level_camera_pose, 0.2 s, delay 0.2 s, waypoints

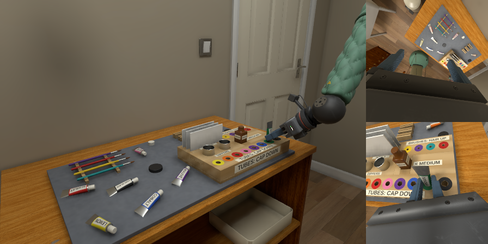R 310 323 798, -60 60 53, 67 1 74, 22. L -305 -221 534, 0 100 0, 45 0 89, 110. Camera 403, -1 31 95, 100 3 0
R578581450440560553567501574022 L424445383500600500545500589110

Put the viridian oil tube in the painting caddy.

R578581450440560553567501574035
